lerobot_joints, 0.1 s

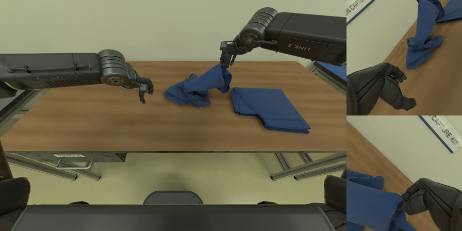R joints 120 46 -114 94 -102 59 -127, 623 -221 1000, 8 -1 -100, 100 0 8, 0, tips 13 32 105, 17 45 106, 3 42 106, -10 38 102, -23 40 91. L joints 112 48 -107 121 70 -61 60, 499 111 932, 0 0 -100, -94 35 0, 48, tips 13 -9 105, 18 -69 105, 4 -70 105, -10 -71 102, -23 -71 92. Torso joints 607. Base. Head 0 52. Camera 129 0 1270, 62 0 -79, 0 -100 0
{"right_j1.pos": 120.4, "right_j2.pos": 45.8, "right_j3.pos": -114.4, "right_j4.pos": 94.0, "right_j5.pos": -102.1, "right_j6.pos": 58.6, "right_j7.pos": -127.0, "right_grip.pos": 0, "right_thumb_x.pos": 13.1, "right_thumb_y.pos": 32.3, "right_thumb_z.pos": 104.8, "right_index_x.pos": 17.1, "right_index_y.pos": 44.6, "right_index_z.pos": 105.9, "right_middle_x.pos": 3.2, "right_middle_y.pos": 41.9, "right_middle_z.pos": 106.2, "right_ring_x.pos": -10.1, "right_ring_y.pos": 38.4, "right_ring_z.pos": 102.0, "right_little_x.pos": -22.8, "right_little_y.pos": 39.7, "right_little_z.pos": 91.3, "left_j1.pos": 111.7, "left_j2.pos": 47.8, "left_j3.pos": -106.9, "left_j4.pos": 120.8, "left_j5.pos": 70.2, "left_j6.pos": -60.5, "left_j7.pos": 60.4, "left_grip.pos": 60, "left_thumb_x.pos": 12.8, "left_thumb_y.pos": -8.8, "left_thumb_z.pos": 104.5, "left_index_x.pos": 17.5, "left_index_y.pos": -69.3, "left_index_z.pos": 105.4, "left_middle_x.pos": 3.7, "left_middle_y.pos": -70.3, "left_middle_z.pos": 105.2, "left_ring_x.pos": -10.3, "left_ring_y.pos": -70.9, "left_ring_z.pos": 102.4, "left_little_x.pos": -23.0, "left_little_y.pos": -71.4, "left_little_z.pos": 92.1, "t1.pos": 606.9, "forward.pos": 0.0, "left.pos": 0.0, "turn_left.pos": 0.0, "pan.pos": 0.0, "tilt.pos": 51.6}

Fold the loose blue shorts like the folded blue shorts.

{"right_j1.pos": 120.4, "right_j2.pos": 45.9, "right_j3.pos": -114.4, "right_j4.pos": 93.9, "right_j5.pos": -102.0, "right_j6.pos": 58.6, "right_j7.pos": -127.0, "right_grip.pos": 0, "right_thumb_x.pos": 16.7, "right_thumb_y.pos": 65.2, "right_thumb_z.pos": 86.6, "right_index_x.pos": 16.2, "right_index_y.pos": 25.3, "right_index_z.pos": 96.5, "right_middle_x.pos": 4.4, "right_middle_y.pos": 30.4, "right_middle_z.pos": 99.5, "right_ring_x.pos": -10.1, "right_ring_y.pos": 38.4, "right_ring_z.pos": 102.0, "right_little_x.pos": -22.7, "right_little_y.pos": 39.6, "right_little_z.pos": 91.3, "left_j1.pos": 109.9, "left_j2.pos": 41.9, "left_j3.pos": -106.1, "left_j4.pos": 117.2, "left_j5.pos": 69.4, "left_j6.pos": -60.0, "left_j7.pos": 61.9, "left_grip.pos": 60, "left_thumb_x.pos": 12.9, "left_thumb_y.pos": -8.5, "left_thumb_z.pos": 104.5, "left_index_x.pos": 17.6, "left_index_y.pos": -68.6, "left_index_z.pos": 105.4, "left_middle_x.pos": 3.6, "left_middle_y.pos": -70.3, "left_middle_z.pos": 105.2, "left_ring_x.pos": -10.3, "left_ring_y.pos": -70.7, "left_ring_z.pos": 102.4, "left_little_x.pos": -23.1, "left_little_y.pos": -71.5, "left_little_z.pos": 92.1, "t1.pos": 606.9, "forward.pos": 0.0, "left.pos": 0.0, "turn_left.pos": 0.0, "pan.pos": -0.1, "tilt.pos": 51.6}
